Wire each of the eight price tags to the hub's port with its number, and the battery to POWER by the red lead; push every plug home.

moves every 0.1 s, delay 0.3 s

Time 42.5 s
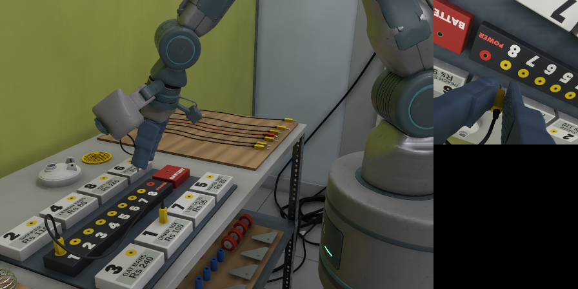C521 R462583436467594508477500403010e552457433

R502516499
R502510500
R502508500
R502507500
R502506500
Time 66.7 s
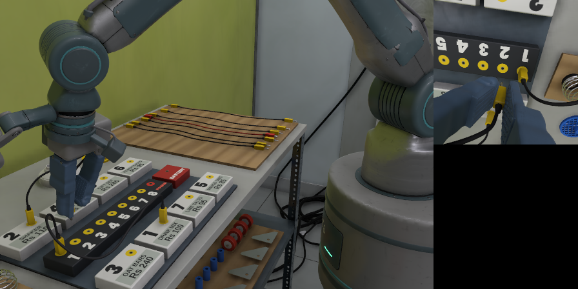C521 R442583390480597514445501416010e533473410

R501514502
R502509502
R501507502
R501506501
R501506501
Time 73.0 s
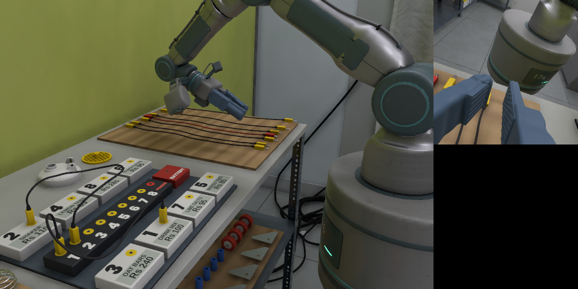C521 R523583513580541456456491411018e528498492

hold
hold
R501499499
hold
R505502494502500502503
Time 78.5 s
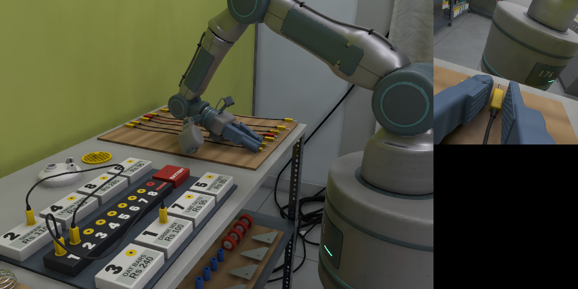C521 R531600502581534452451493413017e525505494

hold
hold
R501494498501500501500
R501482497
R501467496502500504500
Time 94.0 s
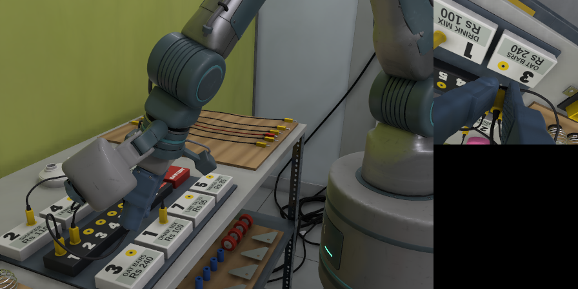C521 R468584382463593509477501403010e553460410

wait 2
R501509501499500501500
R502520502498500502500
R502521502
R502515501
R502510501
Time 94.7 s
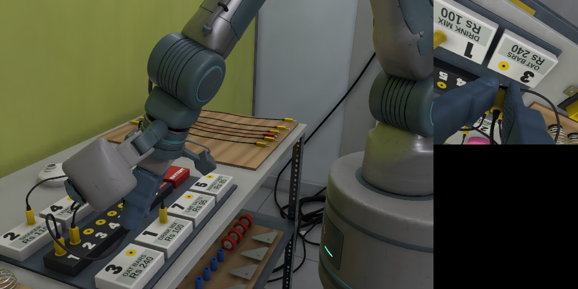C521 R468587382463592508477500403010e551461409

R501507501
R501506501
R501506501
R501504501
R501501501
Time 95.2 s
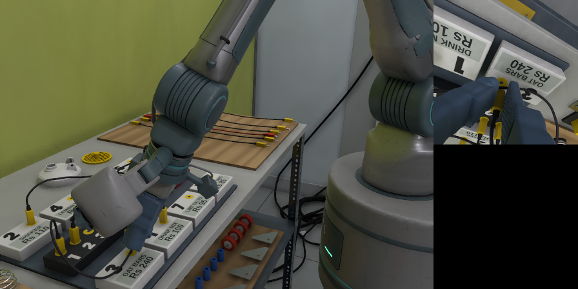C521 R468594383462592508477499403010e548463407

hold
hold
R501504501
R501507501
R501508501499500499500
R501507501499500496500
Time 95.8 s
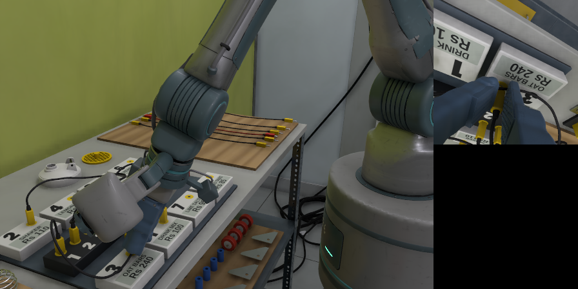C521 R468596383461592508477499403010e547464407

R501508502498500491500
R503508502497500486500
R504508501496500483500
R504508501496500483500
R503509501497500492500
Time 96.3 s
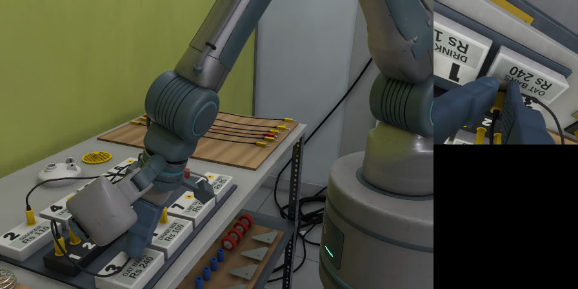C521 R468597383472596506477499403010e544466408

R503509501499500500500
hold
R502508500
hold
hold
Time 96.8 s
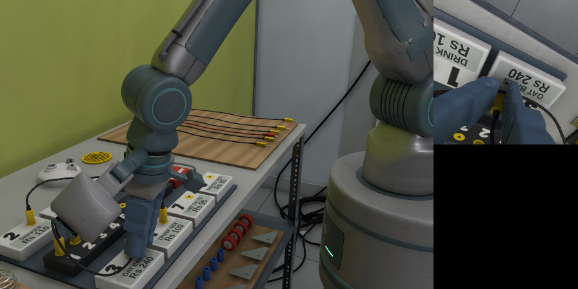C521 R469597382481598503476498403010e542467408

R501503501500500500500
R501499501500500500510
hold
R501498501499500500500
hold
R502496501
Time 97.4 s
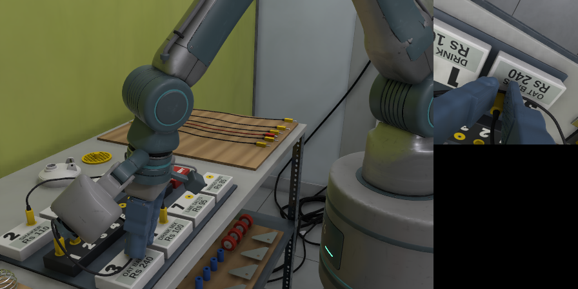C521 R469597382482598504476499403010e542467408

R505488500
R509476498
R511463498
R511454498
R510448498
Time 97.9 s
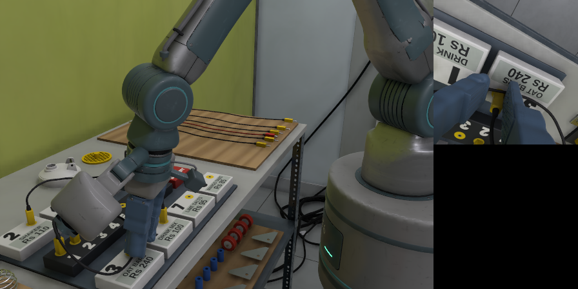C521 R470595382482598503476498403020e545464410

R510446499
R509447503500497500500
R508451508500492500500
R502460520500486500500
R496471533500481500500
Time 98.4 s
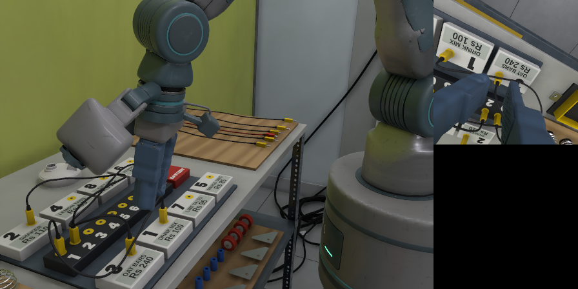C521 R475569381481598503477498403020e561455417

R492483540500478501500
R492491541500475501500
R492498540500474501500
R492502540500474502500
R492507539500474502500
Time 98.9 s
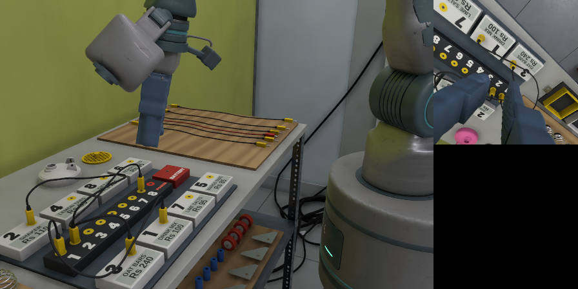C521 R475553395480598496508498400020e569451426

R493511538501473501500
R492514538501473501500
R492516538500472501500
R493517539500471502500
R493519540501471502500
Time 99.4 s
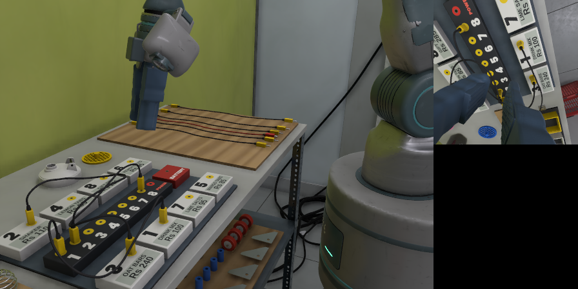C521 R470557415483598486555497416020e564452433

R493521540501470502500
R493525538501469502500
R494531530501472501500
R495536519501476501500
R498534506501481501500
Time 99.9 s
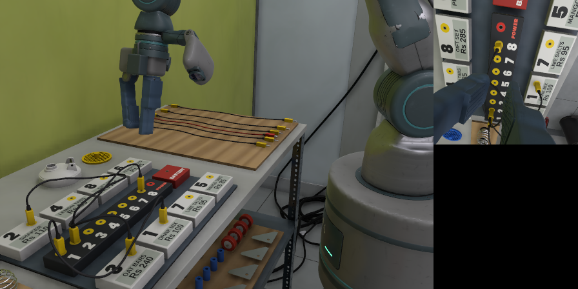C521 R466568436491597477590499457020e551458441

R500526497501486501500
R502514495501492501500
hold
hold
hold
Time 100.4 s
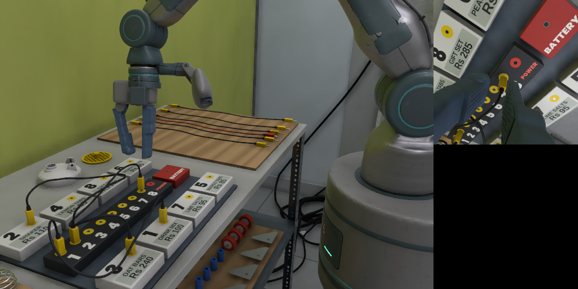C521 R464584442499597475600500493020e539465445

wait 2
R500499499
hold
R501499499
hold
R501498499
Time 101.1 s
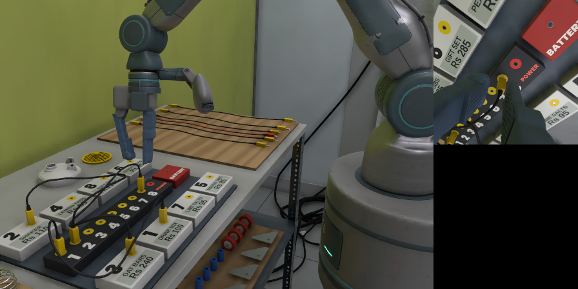C521 R464585442498597476600500494020e539465444

hold
R502503497
R504513493
R504519491
R503519492
R502516494
R501512496
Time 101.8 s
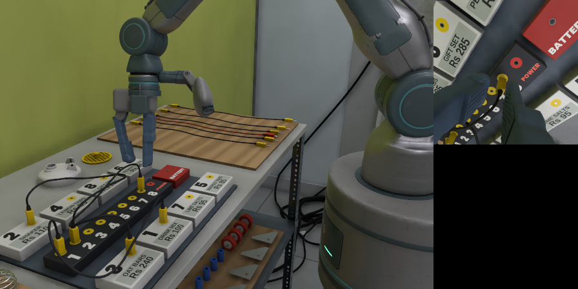C521 R464589440498597476600500494020e537466444

R501508497
hold
hold
hold
hold
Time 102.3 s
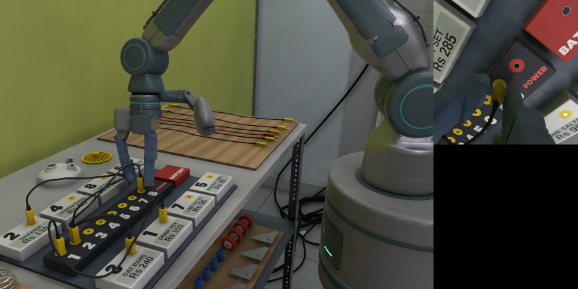C521 R464596438498597476600500494020e534468443

R500499500
R499499500500500500479
hold
hold
hold
hold
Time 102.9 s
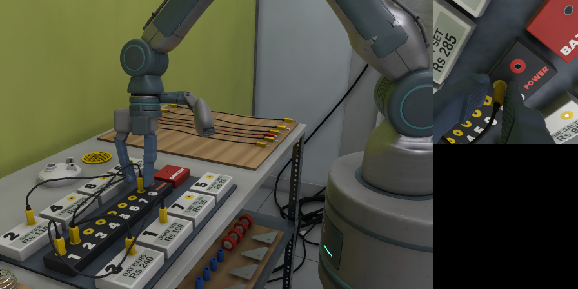C521 R464596438498597476600500494020e534468443

hold
R501497499
R501488498500499500500
R499477495499498500500
R497464489499495501500
R494459482500492500500
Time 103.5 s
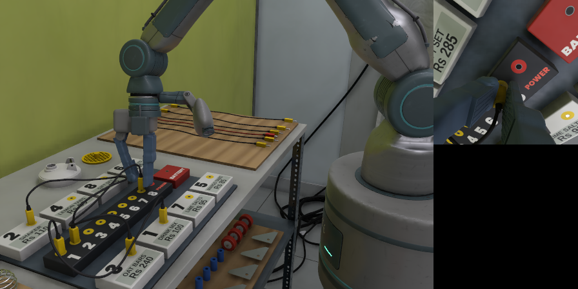C521 R464596438499597476600500494011e535468443

R491458475500488500500
R488460470500485500500
R486467464500483500500
R484477459500483500500
R482489455499483500500
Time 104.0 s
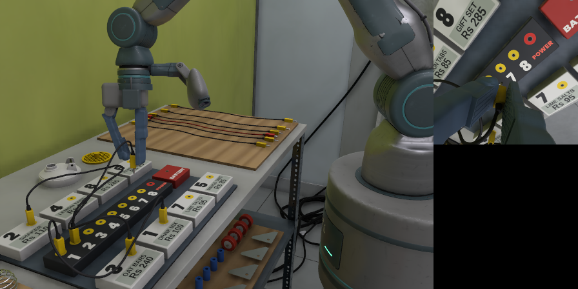C521 R461577429502597476600500508010e540464438

R482499454499484500500
R484513459499487501500
R487525467499491501500
R493530480499495501500
R498528492499497501500
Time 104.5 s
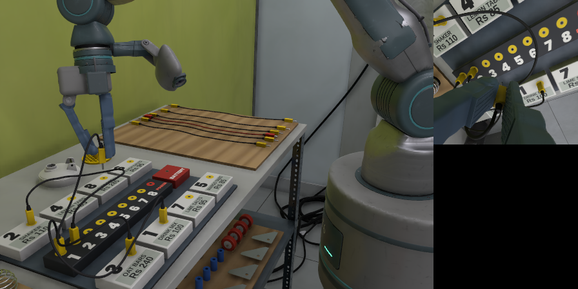C521 R451570407510597478592499538010e531471428

R501516499
R501505502500500500500
hold
hold
hold
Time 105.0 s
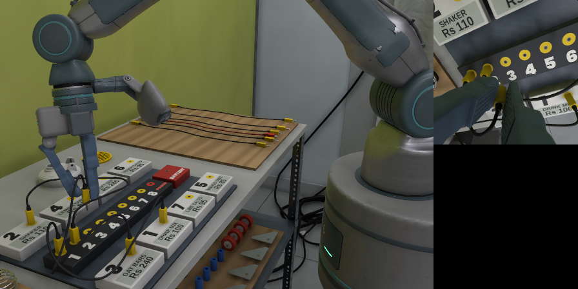C521 R448583399511597478589500545010e525477425

hold
R502498501
hold
hold
hold
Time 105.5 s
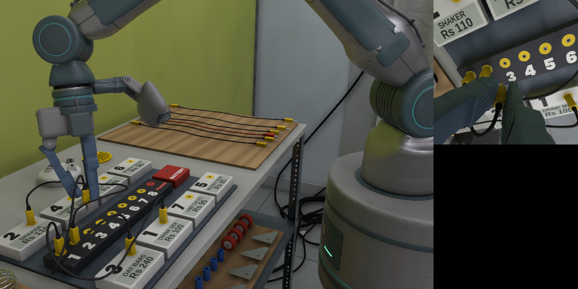C521 R448582400511597478589500545010e525477425

R501499501
R500504502
R499515503499500500500
R498523504
R498521503
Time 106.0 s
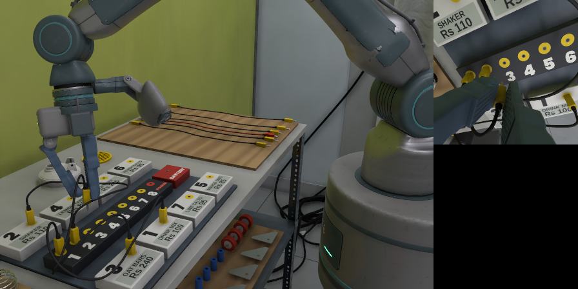C521 R448583400511597478589500545010e525477425

R499513502
R500509501
R501507501
R501506501
R501505501
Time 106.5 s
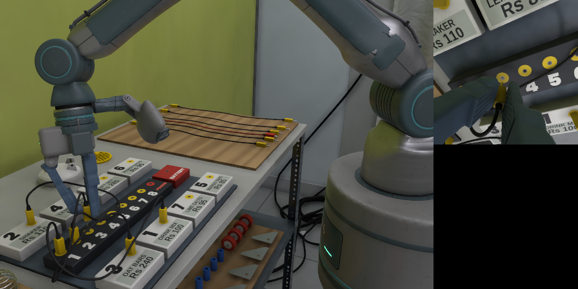C521 R447592401511597477589500545010e521481425

R501503501
hold
hold
R501505501
R501508501
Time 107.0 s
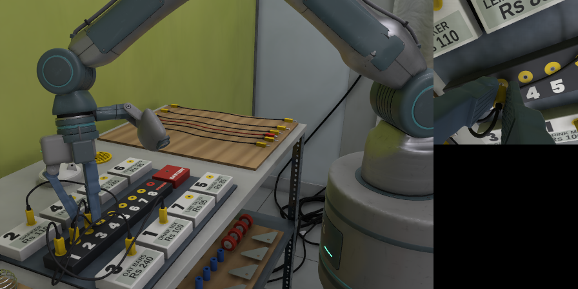C521 R447595401511597477589500545010e520482425

R501509501
R501510501
R501511501
R501510501
hold
hold
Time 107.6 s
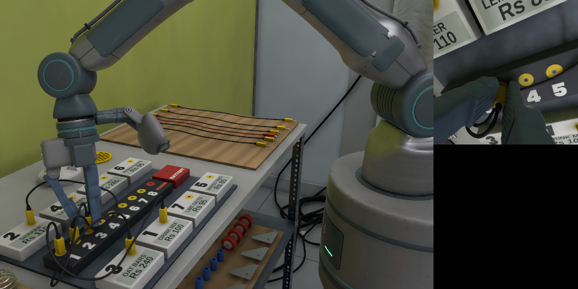C521 R447597401511597477589500545011e519484425

R501504501
R501500501500500500510
R501499501500500501507
hold
hold
R501496501
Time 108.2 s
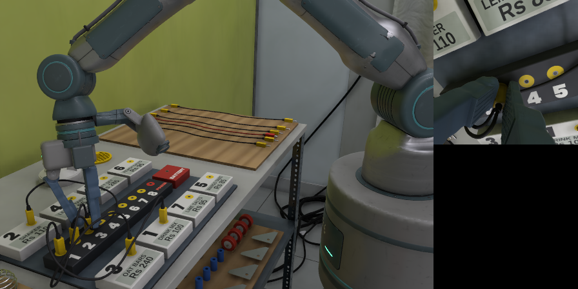C521 R447597401512596476589500545010e519484425

R500488505
R498477509
R496464512
R495455513
R495450513
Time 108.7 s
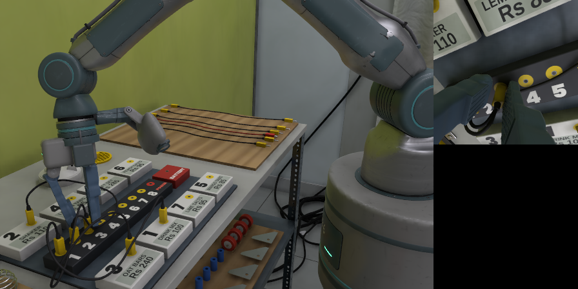C521 R446594402511597477589501545018e520481426

R495448512
R496448514
R499450517500501499500
R506458526503504497500
R515468535506507495500
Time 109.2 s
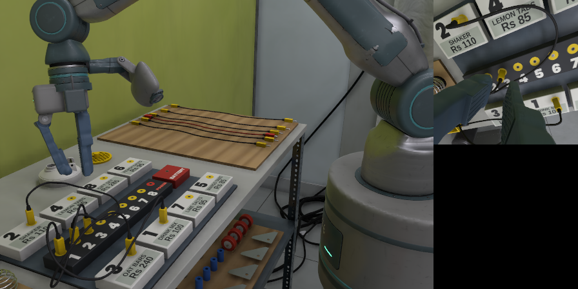C521 R443570409510597477589501545018e526475430

R524485541509511492500
R530498544511515490500
R533508545513517488500
R534511545515519487500
R534512544516520487500
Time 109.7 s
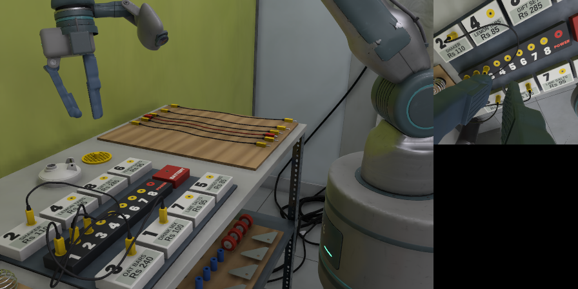C521 R450554426516597485594489532018e532469435

R535512544516520486500
R535512543516520486500
R535512543516520486500
R535511543516520486500
R535511543516520486500
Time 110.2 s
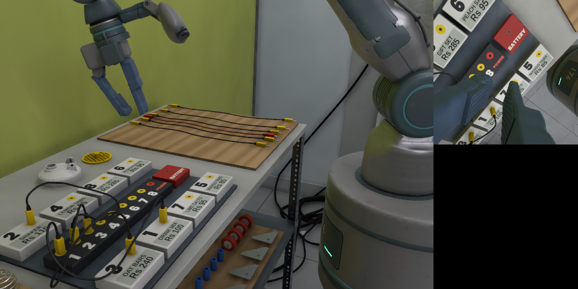C521 R468560449536593501593464491018e533469441

R534511543517520486500
R535511542516520486500
R535511542516520486500
R535511542516520486500
R534511541516520487500
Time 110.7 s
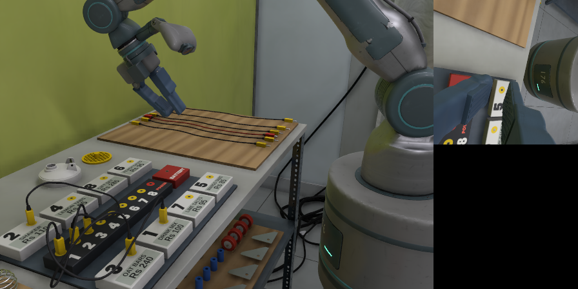C521 R485565472560580508570452447018e530473450

R534510540516520487500
R534510540516520486500
R533510540516519486500
R533510539515519487500
R533511538515519488500
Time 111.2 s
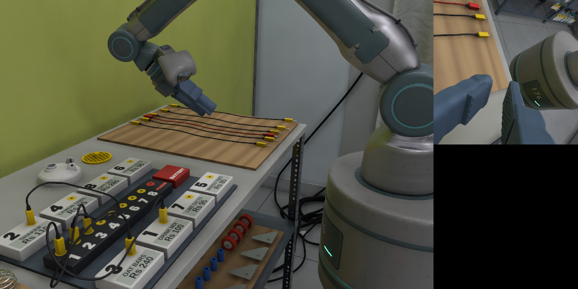C521 R503571494579561501532460414018e525482465

R533515536514517488500
R531521531512515489500
R524527519509511492500
R517529507507508495500
R509519499504504497500
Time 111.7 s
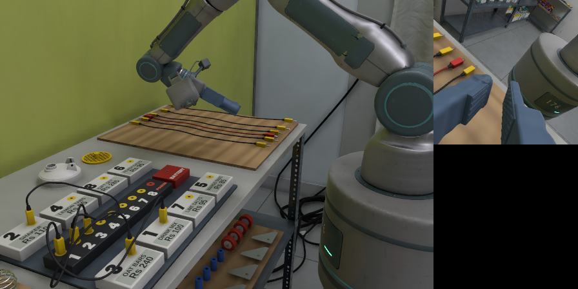C521 R520579515589542485492482402018e525495484

hold
R501499499
hold
hold
hold
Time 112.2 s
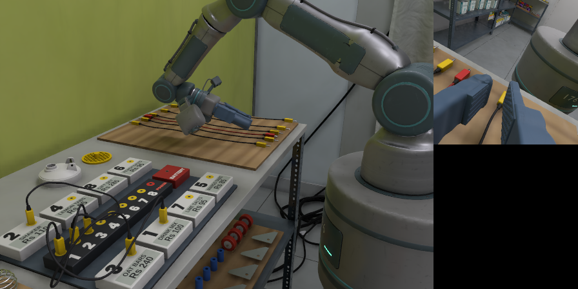C521 R526588518590537478480491402018e524501489

R501499498
hold
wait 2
R506505495500506500500
R511511490501512500500
R514514489500516501500
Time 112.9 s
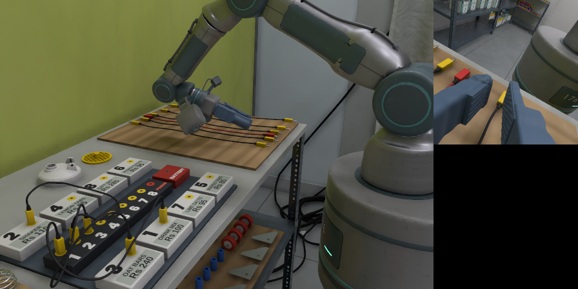C521 R526589518590537479481491402018e524501489

R513514488500517501500
R513514489500513500500
R511514490500507500500
R509511491
R507508494
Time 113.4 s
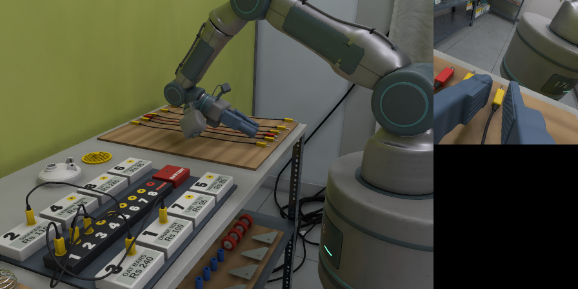C521 R532595514583538458458491409018e528504496

R505504496
hold
R502501498500501500500
hold
hold
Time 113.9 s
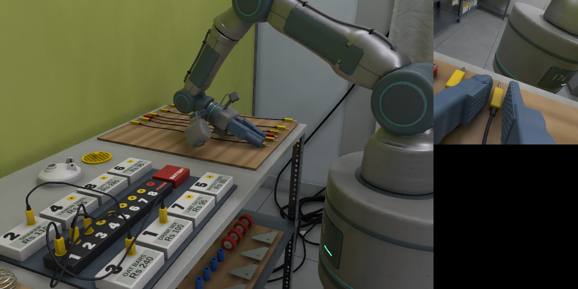C521 R535600511581538456455492411017e528504497

R502500499500500501491
R502500499500500501491
R502500499500500500491
R501500499500500500484
hold
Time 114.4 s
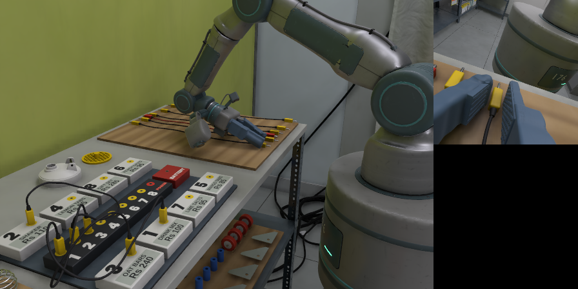C521 R535600511581538455455492411017e529504497

hold
hold
hold
R501498498
R499488497501500501500
